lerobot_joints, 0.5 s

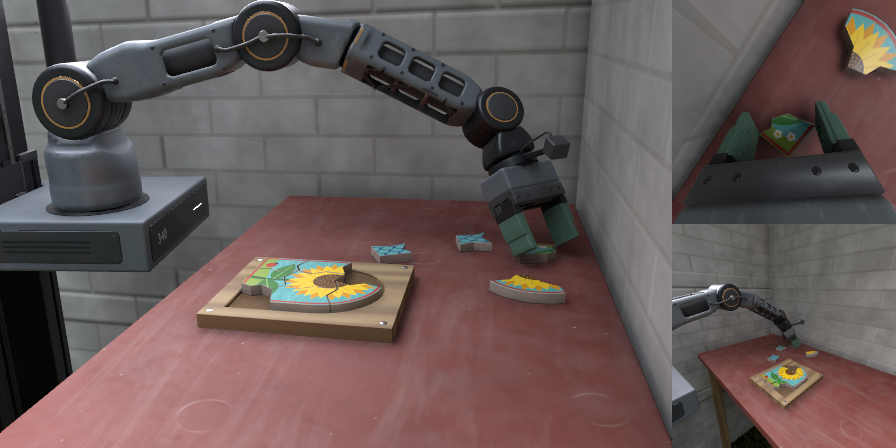R joints 1 68 50 141 -46 75, 743 -95 891, 35 -46 -82, -79 -61 0, 71. Torso joints 519. Camera 563 -967 1176, -12 95 -29, 99 11 -3
{"j1.pos": 0.9, "j2.pos": 67.7, "j3.pos": 49.9, "j4.pos": 141.3, "j5.pos": -46.0, "j6.pos": 75.1, "grip.pos": 75, "t1.pos": 518.8}

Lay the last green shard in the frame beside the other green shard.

{"j1.pos": 1.0, "j2.pos": 64.0, "j3.pos": 54.2, "j4.pos": 140.0, "j5.pos": -44.5, "j6.pos": 75.5, "grip.pos": 65, "t1.pos": 518.8}
